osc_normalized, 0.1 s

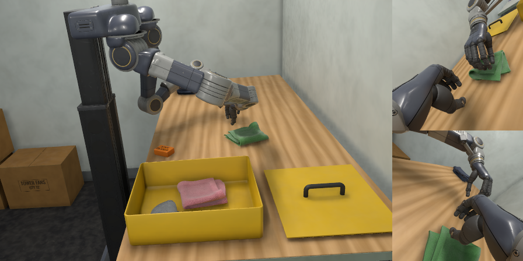R 419 108 74, -9 34 -94, -24 91 35, 29, tips 15 27 124, 21 70 125, 4 72 125, -13 71 122, -28 73 109. L 420 246 111, 32 -24 -91, -73 55 -41, 27, tips 15 -27 124, 21 -68 125, 4 -69 125, -13 -69 122, -28 -71 109. Base. Camera 325 -1381 639, -4 93 -38, 100 1 -8

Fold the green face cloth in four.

[0.012, -0.051, 0.010, 0.020, 0.003, -0.001, 0.46, 0.000, 0.000, 0.000, 0.000, -0.014, -0.002, 0.000, -0.011, 0.000, 0.000, 0.000, 0.000, 0.000, -0.006, 0.000, -0.011, -0.060, -0.020, -0.013, -0.007, -0.056, 0.51, 0.000, -0.006, 0.001, 0.000, 0.000, 0.000, 0.000, 0.000, 0.000, 0.000, 0.000, 0.000, 0.000, 0.000, 0.000, 0.000, 0.000, 0.000]
